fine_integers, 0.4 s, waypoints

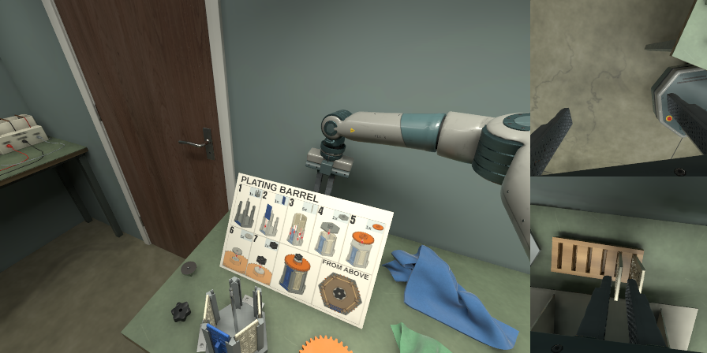R 721 -237 152, 3 4 -100, -51 -86 -5, 20. L 402 521 372, 0 0 -100, 0 -100 0, 128. Base. Camera 144 -5 624, 84 -7 -54, -8 -100 0
72129,-23715,15219,-29838,8236,-208,1974,40150,52128,37217,31399,10,-26,12800,0,0,0

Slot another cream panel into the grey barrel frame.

72182,-23545,12499,-29829,8219,-237,1974,40157,52182,37144,31403,15,-23,12800,52,19,-1
